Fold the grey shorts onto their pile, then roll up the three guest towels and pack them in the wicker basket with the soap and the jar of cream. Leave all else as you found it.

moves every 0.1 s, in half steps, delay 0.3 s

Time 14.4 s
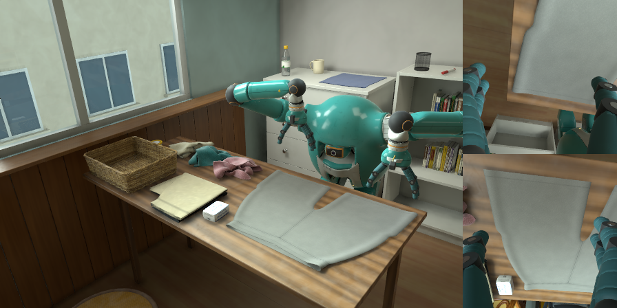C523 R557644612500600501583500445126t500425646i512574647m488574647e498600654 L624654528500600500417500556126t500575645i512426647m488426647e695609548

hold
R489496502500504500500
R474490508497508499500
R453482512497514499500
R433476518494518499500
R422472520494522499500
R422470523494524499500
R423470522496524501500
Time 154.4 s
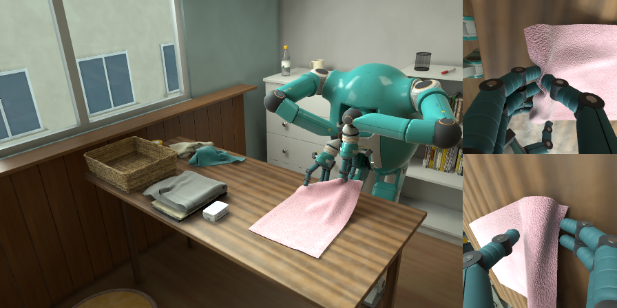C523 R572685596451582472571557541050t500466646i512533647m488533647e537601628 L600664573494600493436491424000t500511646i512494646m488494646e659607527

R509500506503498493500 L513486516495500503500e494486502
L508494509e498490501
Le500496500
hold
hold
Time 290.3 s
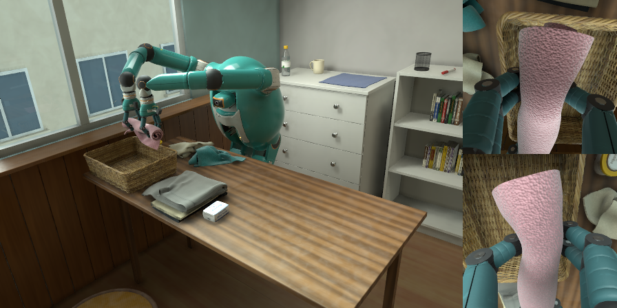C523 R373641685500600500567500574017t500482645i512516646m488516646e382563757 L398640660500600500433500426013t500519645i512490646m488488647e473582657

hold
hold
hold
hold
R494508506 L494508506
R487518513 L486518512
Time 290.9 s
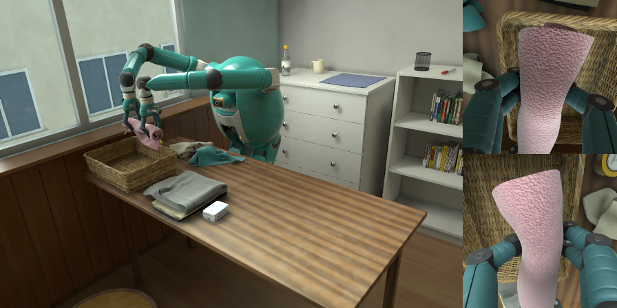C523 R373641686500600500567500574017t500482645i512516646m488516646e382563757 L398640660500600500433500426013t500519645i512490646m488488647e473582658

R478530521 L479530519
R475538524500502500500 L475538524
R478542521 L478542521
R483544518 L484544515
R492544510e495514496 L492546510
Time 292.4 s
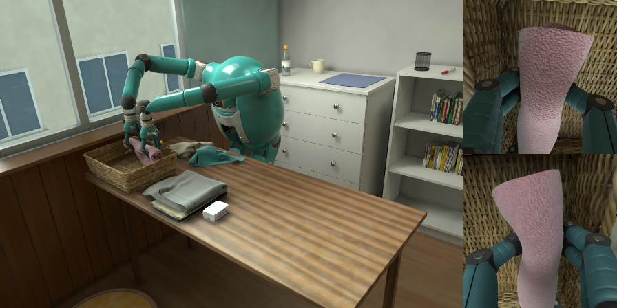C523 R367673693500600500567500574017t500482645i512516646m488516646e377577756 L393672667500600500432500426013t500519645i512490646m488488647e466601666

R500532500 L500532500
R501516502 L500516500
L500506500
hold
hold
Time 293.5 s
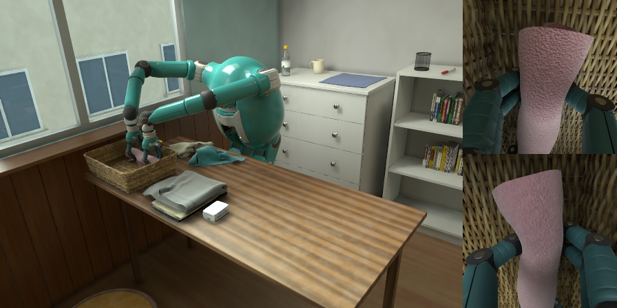C523 R368684693500600500568500574021t500480645i512518646m488518646e377584754 L393684667500600500432500426017t500520645i512487646m488485647e466609669

Rm500509499 L499502498t500506499i500492499
R499500498t500499500i500504499m500506499 L497500499m500497500
R499500498i500503499m500505499 L498498497
R499500498m500504499 L498498497
R499500498i500501500 L498500497
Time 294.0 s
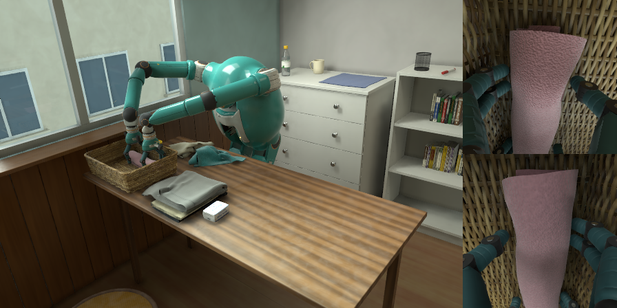C523 R367686692500600500568500574077t500451645i512546647m488546647e377584753 L393685667500600500432500426077t500548645i512454647m488453647e465609671

R498500497i500499500 L496500498
hold
R496498498m500500501 L497500499
R496498498m500498500 L498500497
R498500497m500497500 L498500497
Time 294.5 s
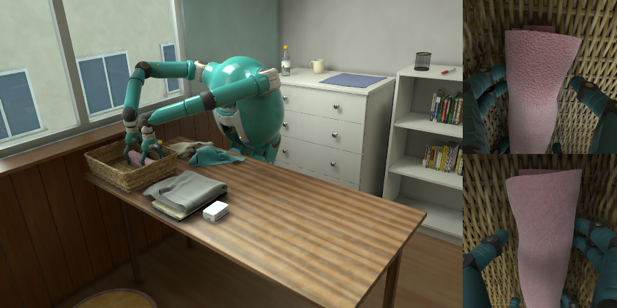C523 R367686692500600500568500574079t500452645i512548646m488549646e377585752 L392685666500600500432500426078t500548645i512453647m488453647e465610673

R498500497m500498500 L498500497
L498500497
R499500498 L498500497
R498500497 L496500498
R498494497 L498494497
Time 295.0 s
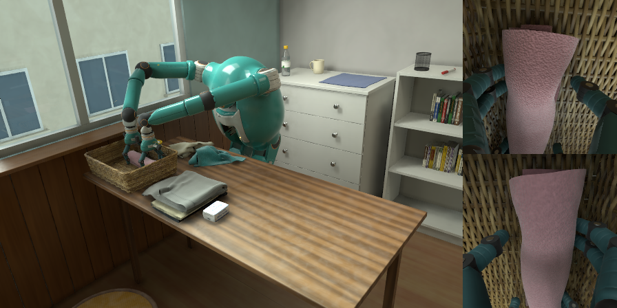C523 R366685691500600500568500574078t500452645i512547646m488547646e377585752 L391685665500600500432500426078t500548645i512453647m488453647e464611675

R497490499 L499488498
R499486498 L499486498
R499484498 L500484500
R500472500 L499474498
R500462500 L499462498
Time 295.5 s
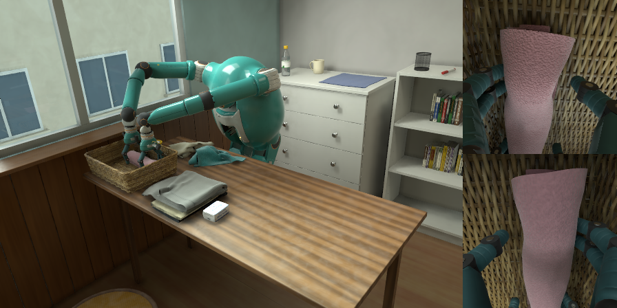C523 R365684690500600500568500574078t500452645i512547646m488547646e377584752 L391683665500600500432500426078t500548645i512453647m488453647e463610676

R500456500 L501456502
R500456500 L502456499
R500456500e504470507 L500456500
R500454500 L501456502
R500448500 L500446500
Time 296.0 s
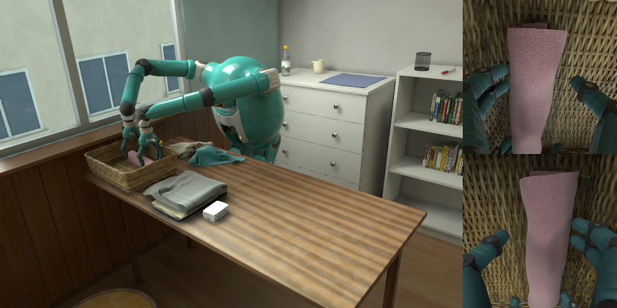C523 R365675690500600500567500574078t500452645i512547646m488547646e377579755 L391674665500600499432500426078t500548645i512453647m488453647e465603671

R502440499 L500440500
R500436500 L500436500
R501438502 L502436499
R500438500e508468509 L500436500
R500438500 L500438500
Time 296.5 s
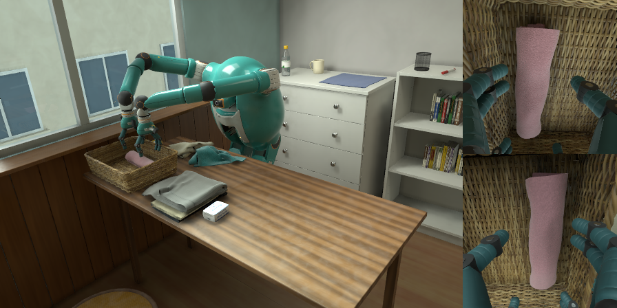C523 R365661690500600500567500574078t500452645i512547646m488547646e378572758 L391660665500600499432500426078t500548645i512453647m488453647e465595668

R500436500 L499436498
R500440500 L499440498
R500462500 L500464500
R500488500 L500490500
L500500500
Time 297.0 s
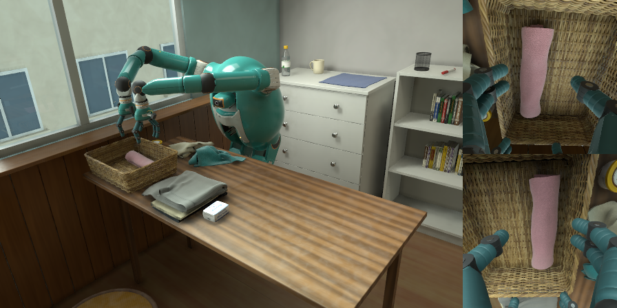C523 R366644690500600500567500574078t500452645i512547646m488547646e380565761 L391643664500600500432500426078t500548645i512453647m488453647e465586670

hold
hold
B499500500
B493500500
B481500500
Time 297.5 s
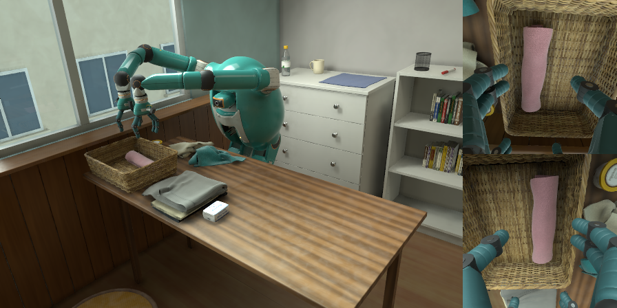C523 R365641690500600500567500574078t500452645i512547646m488547646e380564761 L391640664500600500432500427078t500548645i512453647m488453647e465585670

B467500500
B454500500
B445500500
B439501499
B438501499
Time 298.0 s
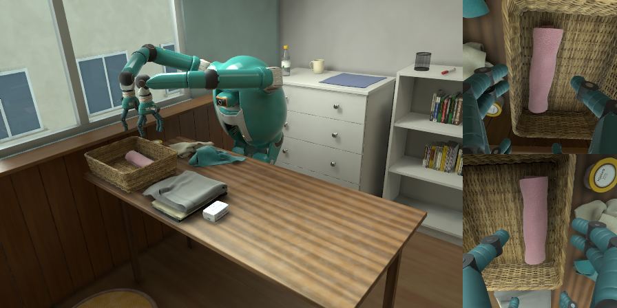C523 R374641699500600500567500574078t500452645i512547646m488547646e389564771 L399640674500600500432500426078t500548645i512453647m488453647e474585679

B440500500
B444500500
B452500500
B463500500
B476500500
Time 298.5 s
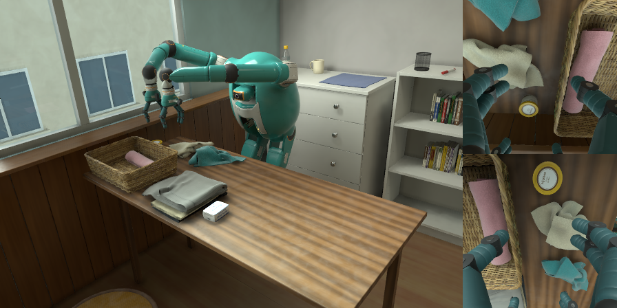C523 R396641724500600500567500574078t500452645i512547646m488547646e411564795 L421640698500600500432500427078t500548645i512453647m488453647e496585703

B490500500
hold
hold
hold
hold
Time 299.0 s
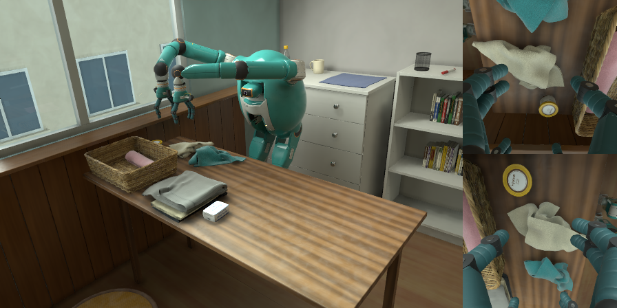C523 R404641732500600500567500574078t500452645i512547646m488547646e418564803 L429640706500600499432500427078t500548645i512453647m488453647e503585712

hold
hold
hold
hold
hold
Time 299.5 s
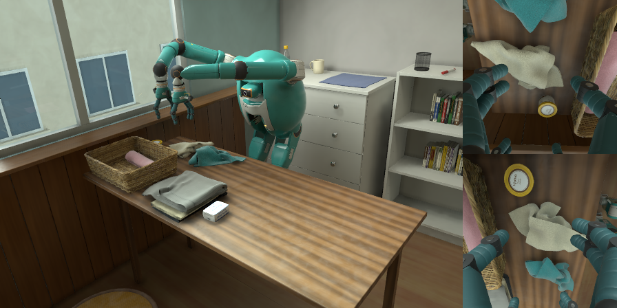C523 R403641732500600500567500574078t500452645i512547646m488547646e418564803 L429640706500600500432500427078t500548645i512453647m488453647e503585712

L510500512500494500500t500496500i500503500m500503500
L521502525500486500500t500489500i500511500m500511500
L533506536500476500500t500496500i500502500m500502500
L541510545502470499500t500498500i500502500m500502500
L543516548502468499500t500500501i500501500m500500499
L541520547502468499500t500496500i500504500m500504500
